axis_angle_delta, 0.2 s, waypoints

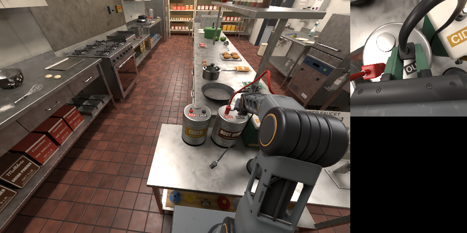R 633 -136 1067, 64 -23 -73, -31 -95 2, 24. Base. Camera 22 176 1528, 74 8 -67, 11 -99 0

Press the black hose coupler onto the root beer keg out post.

position: 0.0 0.0 -0.8; rotation: 0.44 0.90 0.01 0.4; gripper: 0.0
base: 0.1 0.0 0.0
